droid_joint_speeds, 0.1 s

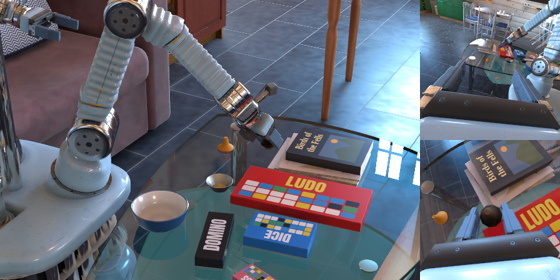R joints 66 -6 0 127 64 26 72, 321 -568 111, 63 -19 -75, -29 -96 1, 45. L joints 9 -4 -2 131 64 75 53, 368 95 288, 11 -98 -16, -99 -11 1, 94. Torso joints 184. Camera -1182 -1133 984, 79 39 -48, 44 -90 0

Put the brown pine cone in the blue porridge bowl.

[0.73, -0.38, 0.02, 0.42, -0.01, 0.60, -0.56, 0.55, 0.00, -0.01, 0.00, 0.00, 0.00, 0.00, 0.01, 0.00, -0.002]
